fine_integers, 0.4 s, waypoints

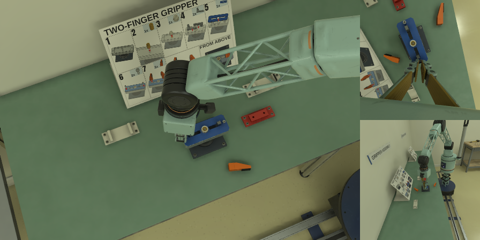R 898 390 100, 0 0 -100, -41 91 0, 8. Base. Camera 680 740 1244, 20 -31 -93, -85 -52 -1
89844,39021,10021,-6515,30704,-51,809,0,0,0

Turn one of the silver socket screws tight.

89844,39033,10020,-6781,30646,-50,2309,-2,1,-1
